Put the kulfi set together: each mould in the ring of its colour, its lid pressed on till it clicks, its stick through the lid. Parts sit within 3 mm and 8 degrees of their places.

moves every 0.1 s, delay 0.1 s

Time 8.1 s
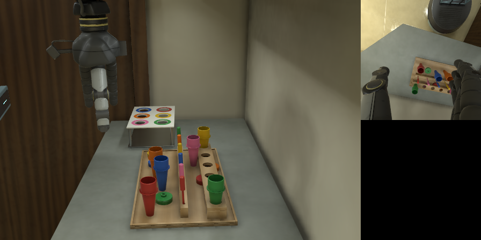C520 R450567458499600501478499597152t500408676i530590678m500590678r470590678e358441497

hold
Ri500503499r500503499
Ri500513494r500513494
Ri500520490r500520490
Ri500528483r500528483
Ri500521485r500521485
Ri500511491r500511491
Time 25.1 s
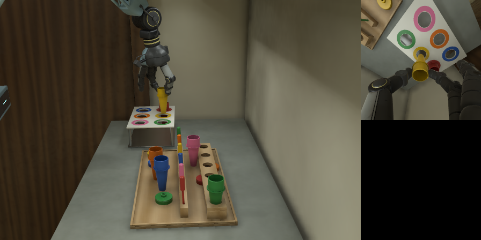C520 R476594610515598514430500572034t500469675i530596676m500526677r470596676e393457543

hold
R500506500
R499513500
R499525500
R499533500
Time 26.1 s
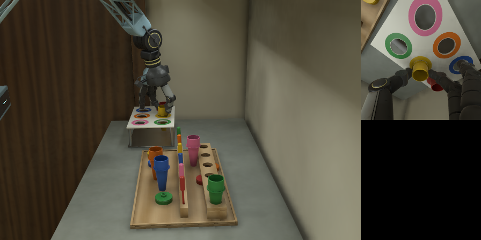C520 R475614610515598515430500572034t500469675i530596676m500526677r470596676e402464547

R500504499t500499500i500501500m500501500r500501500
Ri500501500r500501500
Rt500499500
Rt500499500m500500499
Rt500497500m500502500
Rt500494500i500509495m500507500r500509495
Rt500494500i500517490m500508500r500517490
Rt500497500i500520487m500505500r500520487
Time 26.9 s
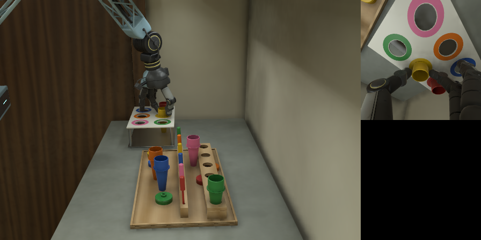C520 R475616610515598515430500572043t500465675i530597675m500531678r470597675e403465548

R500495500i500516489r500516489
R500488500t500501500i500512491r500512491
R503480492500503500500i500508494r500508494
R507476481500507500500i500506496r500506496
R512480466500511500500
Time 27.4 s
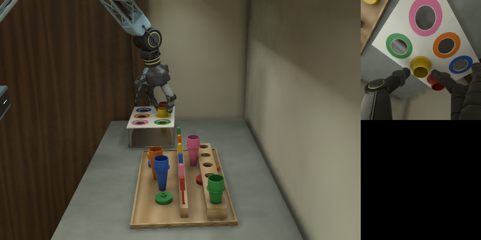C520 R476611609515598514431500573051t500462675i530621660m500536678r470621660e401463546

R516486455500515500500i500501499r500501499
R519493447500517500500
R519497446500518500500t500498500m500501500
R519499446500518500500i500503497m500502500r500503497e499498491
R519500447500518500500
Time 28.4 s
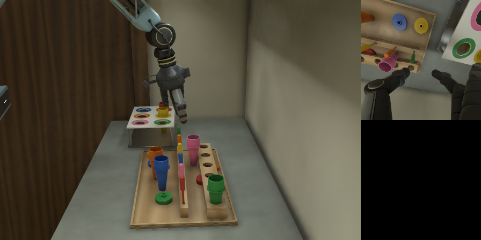C520 R495605560521598504482500598054t500461675i530622659m500538678r470622659e398460533

R518504451499516500500
R513506463500512500500
R509507475500508500500
R504505488499504499500
R502502497499502499500
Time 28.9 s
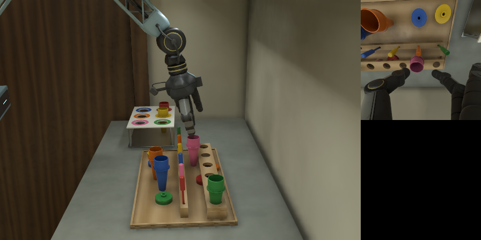C520 R503608538520598499507499600054t500461675i530622660m500538678r470622659e403463528

R500500500
hold
hold
R500502500
R500505498500502500500
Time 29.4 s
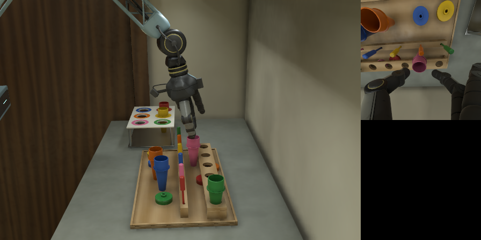C520 R503608537521598498509500600054t500461675i530622659m500538678r470622659e403463529

R500511496500503500500
R500517497500503500500i500503497r500503497
R500518498t500503500m500497500
R501514499500501500500t500504500m500496500
R500508499i500503497r500503497
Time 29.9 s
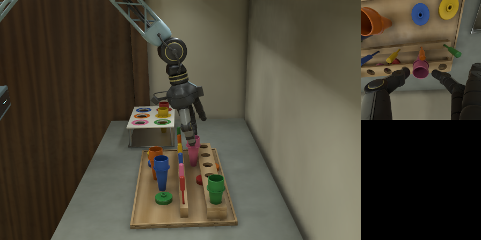C520 R504615536521598497512500599052t500462675i530621660m500536678r470621660e406466529

Rt500504500m500496500
Rt500504500m500496500
Rt500504500m500496500
Rt500504500m500496500
Rt500504500m500496500
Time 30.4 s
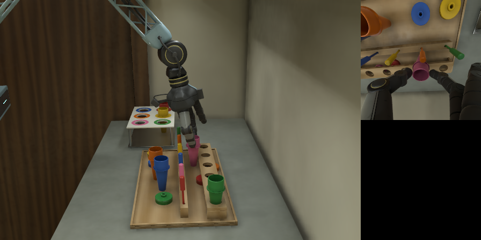C520 R503616536521598497513500599040t500468675i530621661m500530678r470621661e407467529

Rt500499500m500501500
Rt500503499i500503497m500494498r500503497
Rt500507498i500499501m500487496r500499501
Rt500511497i500495504m500483495r500495504
Ri500493506m500485496r500493506
R500497500t500511497i500492506m500485496r500492506
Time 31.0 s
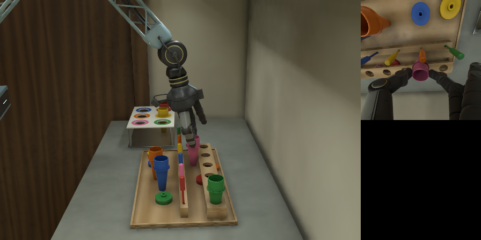C520 R503616536521598497513500599035t500469675i530617664m500527677r470617664e407467529

R500490500t500511497i500493505r500493505
R499478501
R498464502i500499501r500499501
R496453505500498500500
R491448509500497500500
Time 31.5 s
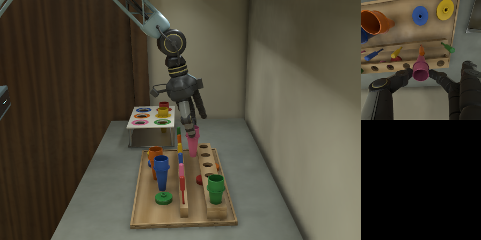C520 R503606537521598497512500599034t500470675i530607671m500527677r470607671e403463529

R485450517500495501500
R477458526500493501500
R471471534500490501500
R466485539500488500500
R464497542500488500500
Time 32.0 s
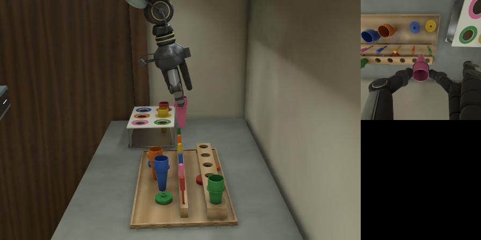C520 R492585548521598500499500600034t500470675i530608670m500527677r470608670e387451530

R463504543500488501500
R463507543500488501500
R463509543500487501500
R463509543500487501500
R464509543501487501500e488495512
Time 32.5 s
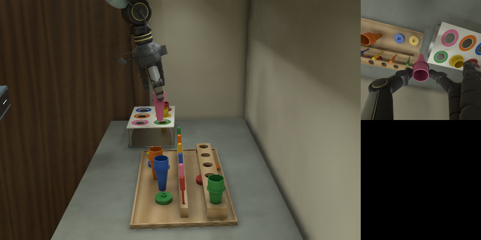C520 R473588570521598504477501597034t500470675i530608670m500527677r470608670e377446534

R465510541501488500500e489496512
R466511539501489500500
R471512532500491501500
R481511522500493501500
R490508512
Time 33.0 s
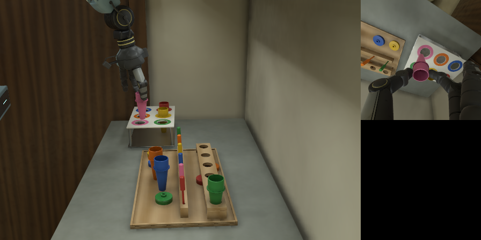C520 R456593589519598508459501591034t500470675i530608670m500527677r470608670e372444540

R496504504
R499501501
hold
hold
R500506500500499500500
R499513500
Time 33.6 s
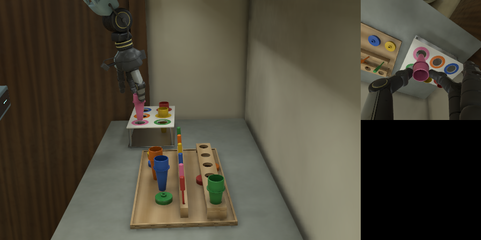C520 R454595591519598508458500591034t500470675i530608670m500527677r470608670e373444541

R499525500
R499533500
R500537499
R500533499
R500524499
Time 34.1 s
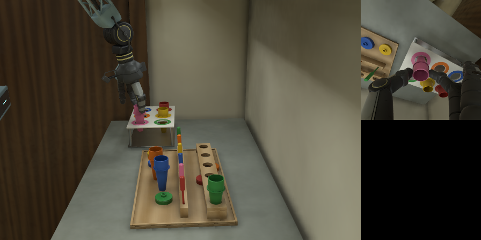C520 R454608591518598508457500590034t500470675i530608670m500527677r470608670e381449545

R500516500t500508498m500488497
R500508500t500503499m500496499
R499504500t500499500m500501500
hold
Rt500499500
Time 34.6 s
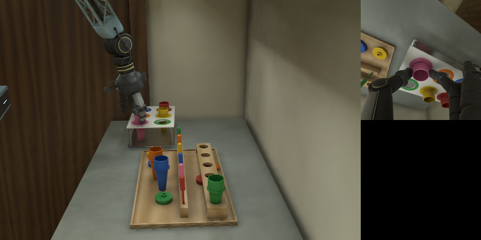C520 R454615591519598509457500590036t500469675i530608670m500529677r470608670e386453548

Rt500499500m500500499
Rt500497500m500502500
Rt500495500m500504500
Rm500504500
R500495500i500505496r500505496
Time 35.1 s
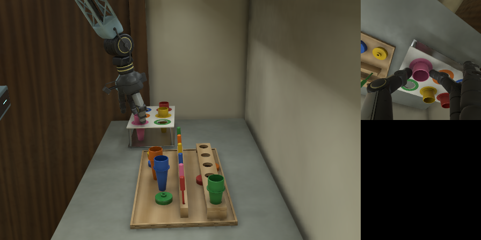C520 R454616590519598509457500590042t500466675i530608670m500531677r470608670e386453548

R500487499i500509494m500502500r500509494
R504479492500502500500i500510493m500501501r500510493
R509474481500503500500t500499501i500511491m500501501r500511491
R516477467500505500500i500508493r500508493
R521485456500508500500i500505496r500505496
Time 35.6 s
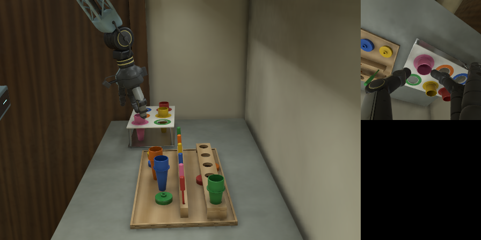C520 R456608587519598508459501591049t500463675i530619662m500535678r470619662e382449544

R525493450500509500500
R526498448500509500500i500505496m500501500r500505496
R525500447500509500500t500498500m500503500
R524500447500509500500
R525500448500509500500
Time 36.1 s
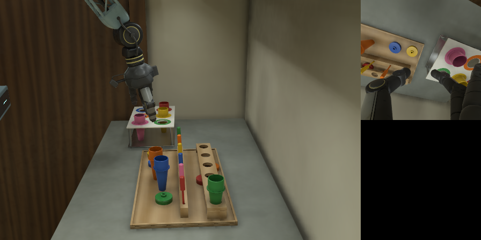C520 R468604563520598506472500596051t500462676i530624658m500536678r470624658e383449532

R525501447500509500500i500502498r500502498
R525501447500509500500e510507484
R524500447499509499500e510507485
R524500448499509499500e511508484
R525501447499509499500e512510482
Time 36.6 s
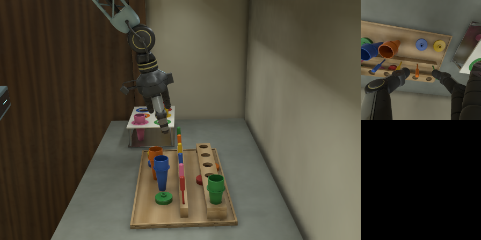C520 R481604536520598503488500599054t500460676i530623659m500538678r470623659e389452522

R525501447500509500500e513511482
R525500448500509500500i500503497
R525500448500509500500
R524501448499509500500
R525501448499509499500
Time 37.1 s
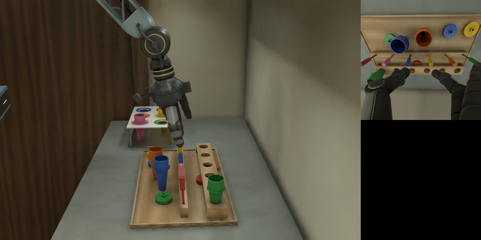C520 R494605510520598500504499600054t500460676i530623659m500538678r470623659e396458512

R525500449499509499500r500503497
R525501447500509499500
R525501447500509499500
R524503450500508500500
R523504453499508500500
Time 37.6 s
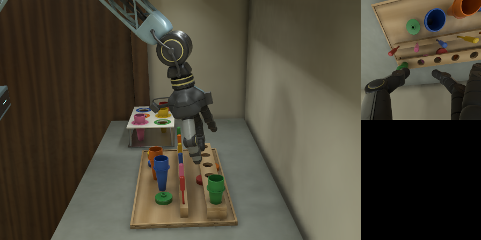C520 R508605483520598496520500598054t500460676i530622659m500538678r470622659e403467501

R518506463499506499500
R511507475499504499500
R505505489500502499500
R502502497
hold
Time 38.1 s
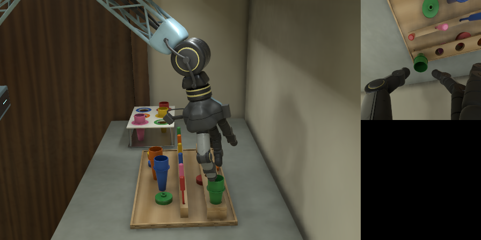C520 R516608466519598494529500596054t500460676i530622659m500538678r470622659e410476495

hold
R500503500
R500508500t500502500i500502498m500498500r500502498
R500515499t500505500m500495500
R500519499
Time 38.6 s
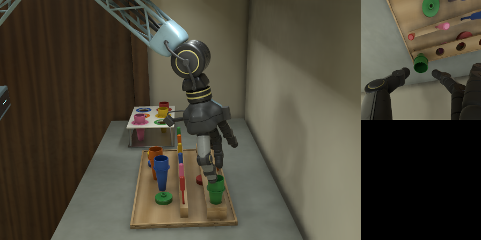C520 R516610466520598494529500596054t500461676i530622659m500538678r470622659e410476494

R500517499t500506500m500495500r500503497
R500512500t500506500m500495500
Rt500506500m500495500
Rt500506500m500495500
Rt500501500m500499500
